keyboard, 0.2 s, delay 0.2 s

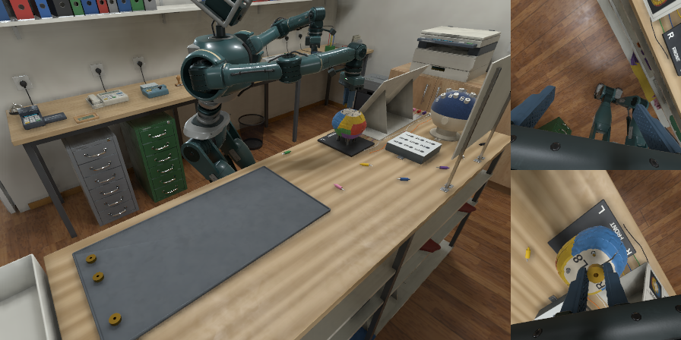R 382 454 1174, 0 100 0, -28 0 96, 22. L 280 358 1498, 0 100 0, -12 0 -99, 110. Base. Camera 642, -1 56 83, 100 2 0

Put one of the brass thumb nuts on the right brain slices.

R> x22 B 11 16 0.0
